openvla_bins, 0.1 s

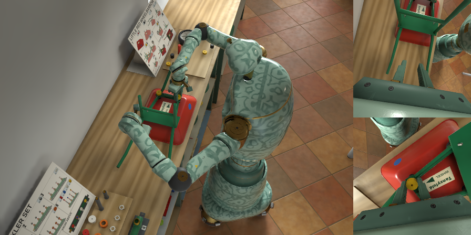R 8 -111 1867, 0 60 80, -59 65 -48, 28. L -154 69 1571, 13 22 97, 95 25 -18, 30. Base. Camera 2391, 0 -59 -80

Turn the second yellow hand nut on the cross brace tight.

128 128 128 128 155 163 0 128 128 128 128 128 128 71 128 128 128
